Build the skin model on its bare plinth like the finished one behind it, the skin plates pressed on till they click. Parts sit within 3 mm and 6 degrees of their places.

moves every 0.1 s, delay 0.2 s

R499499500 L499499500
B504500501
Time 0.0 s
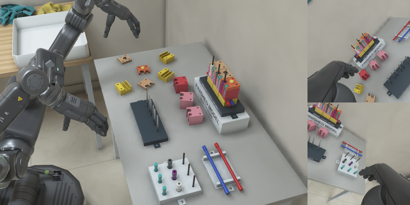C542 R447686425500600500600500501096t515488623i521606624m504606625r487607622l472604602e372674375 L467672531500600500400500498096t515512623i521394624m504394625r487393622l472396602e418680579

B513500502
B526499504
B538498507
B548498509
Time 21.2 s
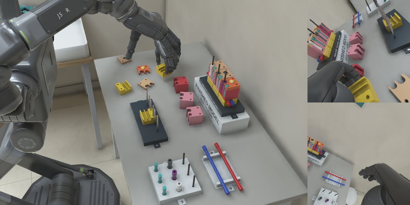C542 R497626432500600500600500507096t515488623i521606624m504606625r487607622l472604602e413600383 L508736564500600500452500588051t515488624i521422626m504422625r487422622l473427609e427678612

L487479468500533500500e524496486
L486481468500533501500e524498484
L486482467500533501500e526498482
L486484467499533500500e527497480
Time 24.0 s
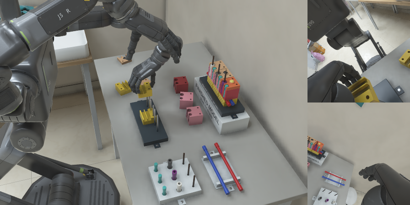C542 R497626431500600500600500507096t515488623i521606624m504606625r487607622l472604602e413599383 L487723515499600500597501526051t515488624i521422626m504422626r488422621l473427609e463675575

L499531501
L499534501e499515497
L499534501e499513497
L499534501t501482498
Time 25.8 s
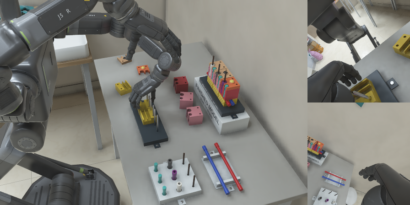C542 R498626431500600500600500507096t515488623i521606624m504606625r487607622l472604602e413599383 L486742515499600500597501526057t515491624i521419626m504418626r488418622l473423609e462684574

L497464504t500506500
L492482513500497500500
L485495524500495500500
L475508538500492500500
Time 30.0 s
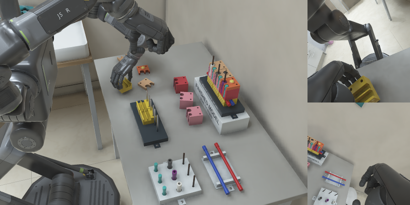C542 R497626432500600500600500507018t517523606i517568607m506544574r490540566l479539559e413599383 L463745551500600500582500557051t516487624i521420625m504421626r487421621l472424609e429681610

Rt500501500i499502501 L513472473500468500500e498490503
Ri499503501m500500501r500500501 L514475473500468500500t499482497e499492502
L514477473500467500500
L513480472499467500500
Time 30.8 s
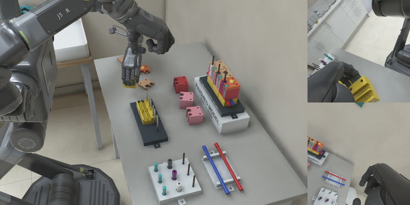C542 R497626432500600500600500507016t517525606i517568608m506543574r490540566l479539560e413600383 L472725532500600500516500599051t515486624i521420625m504421626r487421621l472424609e428675612

L513487471500466500500e514490493
L513488471500466500500e518491490
L513489471500466500500e523492485
L514491471499465500500e528495479
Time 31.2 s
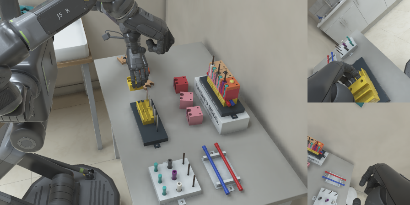C542 R497626432500600500600500507016t517525606i517568608m506543574r490540566l479539560e413600383 L479720520500600501467499594051t515486624i521420625m504421626r487421621l472424609e434671609

L514493472499465500500t498482497
L514494472500465500500
L514494471500465500500
L514496471500465500500
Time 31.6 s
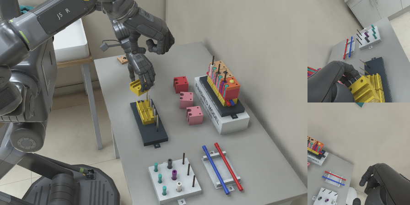C542 R497626431500600500600500507016t517525606i517568608m506543574r490540566l479539560e413600383 L483717510500600500433500574051t515486624i521420625m504421626r487421621l472424609e442670603

L514499471500465500500
L514501471500465500500
L514503471500465499500
L513505472500466499500e527502443
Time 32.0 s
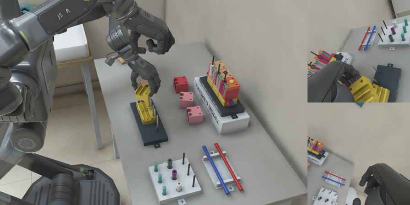C542 R497626431500600500600500507016t517525606i517568608m506543574r490540566l479539560e413599383 L490716498499600500405500532051t514487624i521420625m504421626r487421621l472424609e460671583

L512508474501469499500
L510507479501474500500
L506507485500481500500
L503503493500489500500
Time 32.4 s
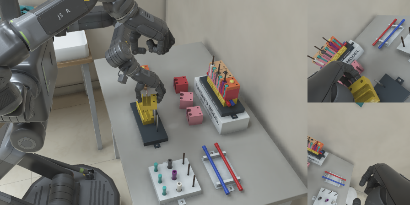C542 R497626431500600500600500507016t517525606i517568608m506543574r490540566l479539560e413599383 L494718488500600500400500494051t514487624i521420625m504421626r487421621l472424609e467671567

L501501498
hold
hold
Lt501482498r501503500
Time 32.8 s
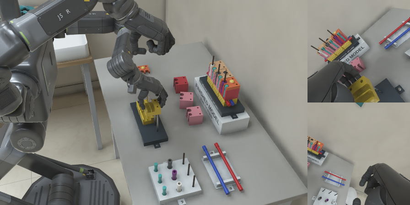C542 R497626431500600500600500507016t517525606i517568608m506543574r490540566l479539560e413599383 L496720484500600500403500476051t514487624i521420625m504421626r487421621l472424609e469673557

hold
hold
R498498502 L499499502
L499499503
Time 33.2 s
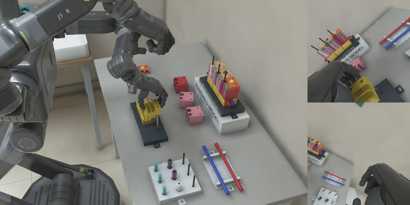C542 R497626431500600500600500507016t517525606i517568608m506543574r490540566l479539560e413599383 L496720484500600500403500476051t515487624i521420625m504421626r488421622l472424609e469673557

hold
R498498502
hold
hold
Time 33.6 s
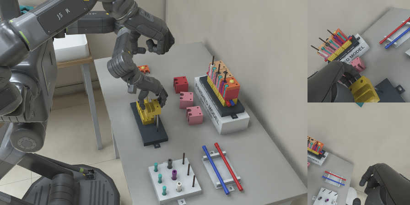C542 R497626431500600500600500507016t517525606i517568608m506543574r490540566l479539560e413599383 L496720484500600500403500476051t515487624i521420625m504421626r488421622l472424609e469673558

L499502500500499500500
L498505500501499501500
L498509500
L499512500
L499520501
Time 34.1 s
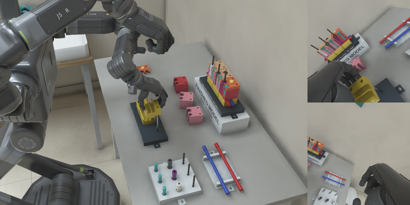C542 R497626431500600500600500507016t517525606i517568608m506543574r490540566l479539560e413599383 L496721484499600501403499475051t515487624i521420625m504421626r488421622l472424609e469675557

L499528501e498513499
L499534501e498515499
L500534501e498516498
L499534501e497518498
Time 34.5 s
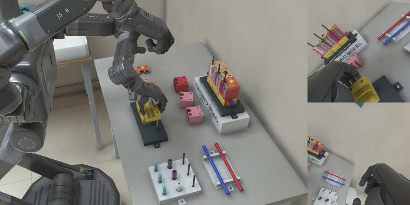C542 R497626432500600500600500507016t517525606i517568608m506543574r490540566l479539560e413599383 L496730484499600501403499475051t515487624i521420625m504421626r488421622l472424609e469679557

L499532501e496517498
L499524501
L499514501
hold
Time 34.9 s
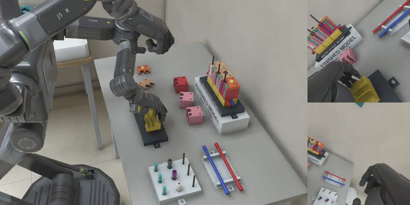C542 R497626431500600500600500507016t517525606i517568608m506543574r490540566l479539560e413599383 L496743484499600501403499475051t515487625i521420625m504421626r488421622l472424609e468686556

hold
hold
R500499500
R501499497501501499500
R505500491502501498500
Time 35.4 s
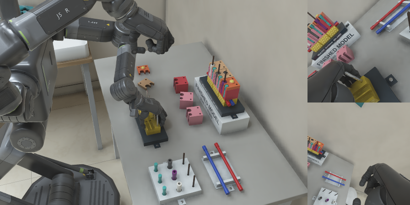C542 R497626431500600500600500507016t517525606i517568608m506543574r490540566l479539560e413599383 L496746484499600501403499475051t515487625i521420625m504421626r488421622l472424609e467686556

R508501483504502496500
R512502474505503495500e494511485
R515504465507504494500e491514481
R518508458508504493500e490518477
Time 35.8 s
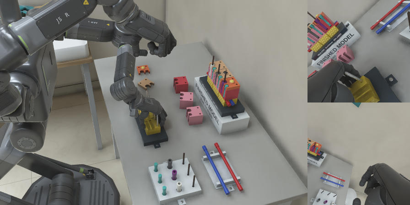C542 R500626427503600504600497505016t517525606i517568608m506543574r490540566l479539560e412602378 L496746484499600501403499475051t515487625i521420625m504421626r488421622l472424609e467686556

R521513451510505491500e490525471
R522519445511505490500e490530469
R522526441511506489500e489536467
R522534439511506489500e490541467
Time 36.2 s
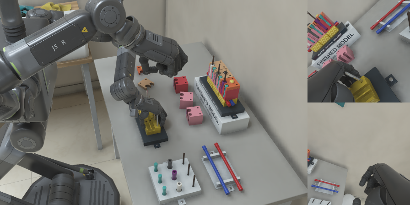C542 R508630410513598515599487498016t517525606i517568608m506543574r490540566l479539560e409611369 L496746484499600501403499475051t515487625i521420625m504421626r488421622l472424609e467686556

R521543440511506489500e491547467
R520553443512505489500e492553469
R518562449511505490500e494557472
R517570457510504491500e496563475
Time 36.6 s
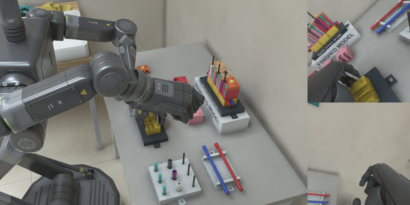C542 R517644387528592528596474488016t517525606i517568608m506543574r490540566l479539560e405628356 L496746484499600501403499475051t515487625i521420625m504421626r488421622l472424609e467686556

R516575467509504492500e501565480
R517579478508503493500e504569485
R518579490506501496500e511568492
R520579502503499498500e519566498
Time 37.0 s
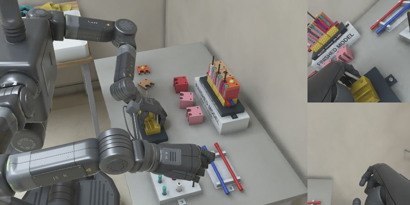C542 R524671371540583539592466479016t517525606i517568608m506543574r490540566l479539560e405652348 L496746484499600501403499475051t515487625i521420625m504421626r488421622l472424609e467686556

R523577513500497501500e526563505
R527565524496495503500e533555511
R528555531493493505500e537543515
R528544535491492506500e540533518
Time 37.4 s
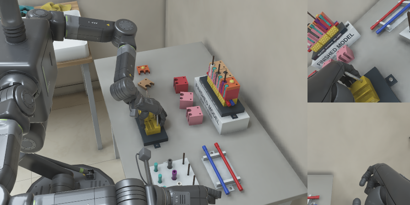C542 R532701373541581543591464480016t517525606i517568608m506543574r490540566l479539560e414677349 L496746484499600501403499475051t515487625i521420625m504421626r488421622l472424609e467687556

R528534538490491505500e542524520
R528525539488491505500e542517522
R527517541487490504500e542510523
R525509540486490503500e540504523
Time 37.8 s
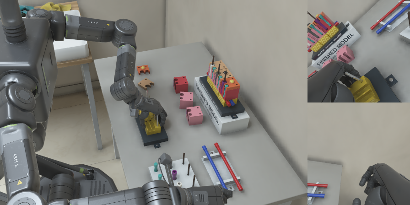C542 R542717384531587538595469492016t517525606i517568608m506543574r490540566l479539560e426686355 L496746484499600501403499475051t515487625i521420625m504421626r488421622l472424609e467686556

R523504539486491502500e537500523
R521500535486492501500e534496522
R519496531487493501500e530494521
R516494526488493500500e526491518
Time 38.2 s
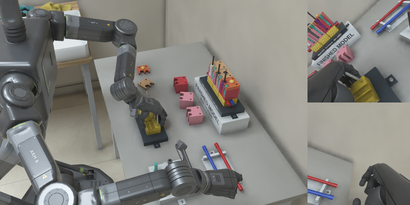C542 R552722398523594526596474510016t517525606i517568608m506543574r490540566l479539560e442688364 L496746484499600501403499475051t515487625i521420625m504421626r488421622l472424609e467686556

R513492522489494500500
R510492517491496500500
R508493513493497500500
R505495508495498499500
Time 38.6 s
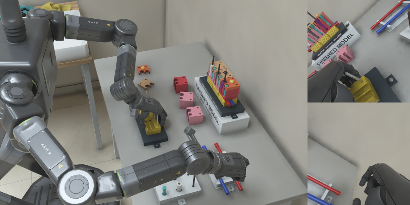C542 R558721408520597512595477523016t517525606i517568608m506543574r490540566l479539560e452685371 L496746484499600501403499475051t515487625i521420625m504421626r488421622l472424609e467686556

R501497505
hold
hold
hold
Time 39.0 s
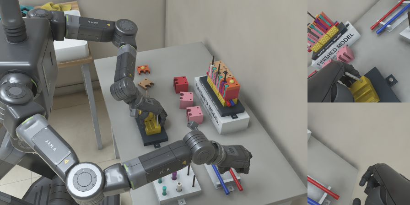C542 R561720411520598506594479527016t517525606i517568608m506543574r490540566l479539560e456684374 L496746484499600501403499475051t515487625i521420625m504421626r488421622l472424609e467686556

R499499501 Li499508500m501507499r499503499
R500506501 Lt500492499i499504500m501503499r500501500
R500516501 L499499501t500501500i501500500m499500500r501500500
R499533501 L499498501i501499500m500499500r501499500l500499500
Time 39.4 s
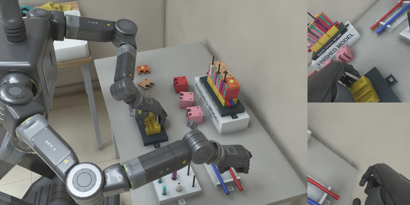C542 R561720411521598506594479527016t517525606i517568608m506543574r490540566l479539560e455684374 L496746484499600501403499475051t515487625i521420625m504421626r487421621l472424609e467686556

R499547501e499516505 L499496501t500501500i500498500m500498500r500498500l500498500
R499555501 L499489500t500501500i500497500m500497500r500497500l500497500
R499554501 L500479500t500503500i500496500m500496500r500496500l500496500
R498542501 L500464501t500508500i500492500m500492500r500491500l500487500
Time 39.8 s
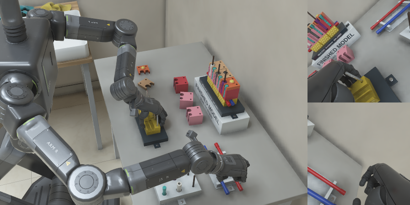C542 R561734412520598506594479527016t517525606i517568608m506543574r490540566l479539560e455688375 L496745484499600501403499475055t515489625i521419625m504419626r488420621l472423609e467686556

R498527501 L499453502m500492500r499491500l501488500e505475502
R499512500 L500454504500501500500e504473504
L501463507500504500500l500497499
L507476519500513500500
